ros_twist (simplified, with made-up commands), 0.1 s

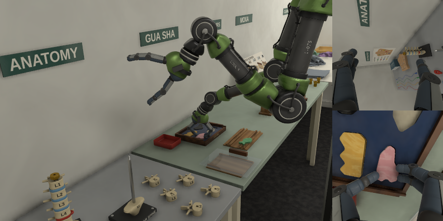R 543 -280 20, 0 0 -100, -100 -4 0, 33, tips 0 -25 129, 12 24 131, -12 26 131. L 570 372 504, 91 28 -32, -30 -10 -95, 126, tips 0 75 145, 12 -74 147, -12 -74 147. Base. Camera 196 1210 722, 32 -89 -33, -95 -32 -6

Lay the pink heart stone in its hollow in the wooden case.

right_twist: {linear: {x: 0.000, y: 0.000, z: 0.000}, angular: {x: 0.00, y: 0.00, z: 0.00}}
right_gripper: {position: 0.019}
right_thumb: {thumb_x: 0.000, thumb_y: -0.060, thumb_z: 0.020}
right_index: {index_x: 0.000, index_y: 0.050, index_z: 0.020}
right_middle: {middle_x: 0.000, middle_y: 0.050, middle_z: 0.010}
left_twist: {linear: {x: 0.000, y: 0.000, z: 0.000}, angular: {x: 0.00, y: 0.00, z: 0.00}}
left_gripper: {position: 0.126}
left_thumb: {thumb_x: 0.000, thumb_y: 0.000, thumb_z: 0.000}
left_index: {index_x: 0.000, index_y: 0.000, index_z: 0.000}
left_middle: {middle_x: 0.000, middle_y: 0.000, middle_z: 0.000}
cmd_vel: {linear: {x: 0.000, y: 0.000}, angular: {z: 0.00}}
